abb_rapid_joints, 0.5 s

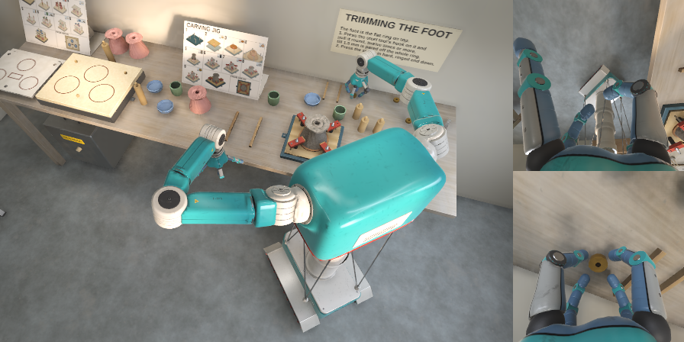R joints 63 49 -58 49 79 -81 -24, 585 -429 27, 1 0 -100, 83 56 1, 43, tips 0 -28 123, 28 0 123, 0 28 123, -28 0 123. L joints 65 94 -61 127 -83 83 46, 352 377 174, 0 1 -100, 100 -5 0, 22, tips 0 18 111, 94 0 110, 0 -17 111, -94 0 110. Torso joints 398. Base. Camera -308 513 1256, 47 -21 -86, -41 -91 0
T_ROB_R: MoveAbsJ [63.0,49.3,-58.4,49.3,78.7,-81.0,-23.8], vmax, fine, tool0;
T_ROB_R: g_MoveTo 43.2;
T_ROB_R: Set_thumb [0.0,-28.3,123.0];
T_ROB_R: Set_index [28.1,0.0,122.8];
T_ROB_R: Set_middle [0.0,28.3,123.0];
T_ROB_R: Set_ring [-28.1,0.0,123.3];
T_ROB_L: MoveAbsJ [64.8,94.0,-61.1,127.3,-82.9,82.7,46.2], vmax, fine, tool0;
T_ROB_L: g_MoveTo 22.0;
T_ROB_L: Set_thumb [0.0,18.0,111.4];
T_ROB_L: Set_index [94.3,0.0,110.3];
T_ROB_L: Set_middle [0.0,-17.4,110.8];
T_ROB_L: Set_ring [-94.5,0.0,110.1];
Set_torso [397.7];
Set_base [0.0,0.0,0.0];

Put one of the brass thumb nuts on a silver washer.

T_ROB_R: MoveAbsJ [62.3,47.5,-58.5,46.4,78.2,-79.3,-25.1], vmax, fine, tool0;
T_ROB_R: g_MoveTo 43.0;
T_ROB_R: Set_thumb [0.0,-28.4,123.0];
T_ROB_R: Set_index [27.6,0.0,123.2];
T_ROB_R: Set_middle [0.0,28.4,122.9];
T_ROB_R: Set_ring [-28.5,0.0,122.6];
T_ROB_L: MoveAbsJ [64.9,93.9,-61.1,127.2,-82.9,82.8,46.2], vmax, fine, tool0;
T_ROB_L: g_MoveTo 22.1;
T_ROB_L: Set_thumb [0.0,18.1,111.4];
T_ROB_L: Set_index [96.6,0.0,108.5];
T_ROB_L: Set_middle [0.0,-17.1,110.8];
T_ROB_L: Set_ring [-96.5,0.0,108.5];
Set_base [0.1,0.0,0.0];
